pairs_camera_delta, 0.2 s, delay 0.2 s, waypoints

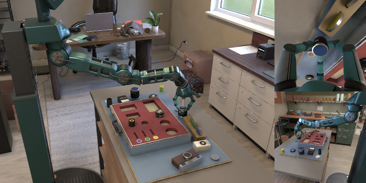R 262 101 1619, 1 89 45, -95 14 -27, 46, tips 0 -32 152, 27 16 152, -27 16 151. Base. Camera 885, -1 -89 -45

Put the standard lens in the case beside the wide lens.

position x=-16 y=-41 z=-41 rotation rx=-0.2 ry=+0.1 rz=-0.2 grip=-15 thumb thumb_x=+0 thumb_y=+12 thumb_z=-4 index index_x=-17 index_y=-9 index_z=-7 middle middle_x=+16 middle_y=-9 middle_z=-7 | base forward=+0 left=+0 turn_left=+0.0
